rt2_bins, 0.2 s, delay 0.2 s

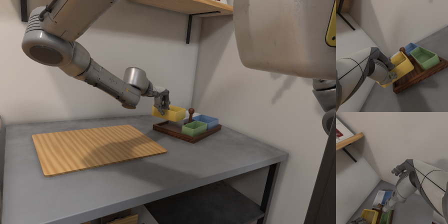R 599 -149 420, 54 63 -56, 73 -68 -7, 104, tips 9 -10 133, 25 112 135, 7 113 135, -11 113 131. L 713 174 103, 32 -25 -91, -69 60 -41, 0, tips 17 -44 133, 25 -58 135, 7 -58 135, -11 -59 131. Base. Camera -251 277 352, 96 -12 -25, -10 -99 10

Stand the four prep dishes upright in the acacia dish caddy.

0 128 128 128 128 128 128 0 128 128 128 128 128 128 128 128 128 128 128 128 129 124 119 128 128 128 255 128 128 128 128 128 128 128 128 128 128 128 128 128 128 128
